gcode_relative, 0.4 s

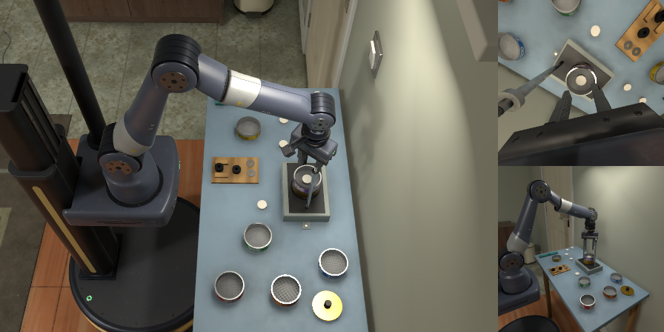R 548 -14 164, 0 0 -100, -80 59 0, 40. Base. Camera 390 -737 1284, 0 54 -84, 100 1 1

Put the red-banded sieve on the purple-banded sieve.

G91 G1 X-59.4 Y-18.2 Z38.2
